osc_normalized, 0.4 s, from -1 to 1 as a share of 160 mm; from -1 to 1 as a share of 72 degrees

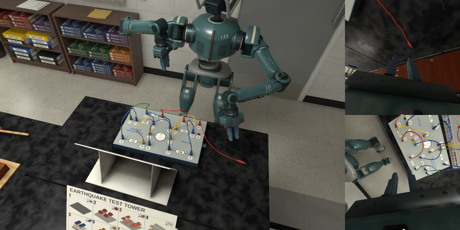R 401 -199 1170, 4 14 -99, 97 -25 0, 26. L 587 207 949, 41 30 -86, -61 79 -1, 26. Base. Camera 1370 73 1883, -66 -16 -73, -25 97 2

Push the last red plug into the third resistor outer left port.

[0.000, 0.000, 0.000, 0.000, 0.000, 0.000, 0.53, 0.107, 0.035, -0.278, 0.075, -0.057, 0.405, 0.52, 0.000, 0.000, 0.000]
